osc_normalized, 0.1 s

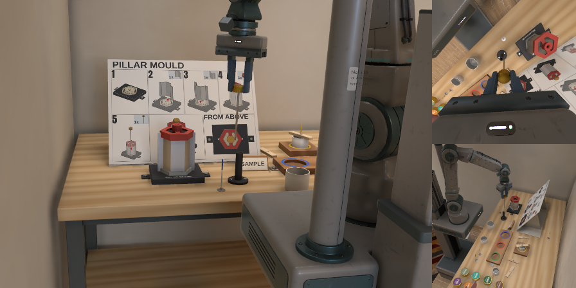R 388 179 1057, -2 2 -100, 56 83 0, 27. Base. Camera -692 461 1239, 94 -20 -28, -20 -98 4

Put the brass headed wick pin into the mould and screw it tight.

[0.027, 0.088, 0.055, 0.006, -0.013, 0.106, 0.70, 0.000, 0.000, 0.000]
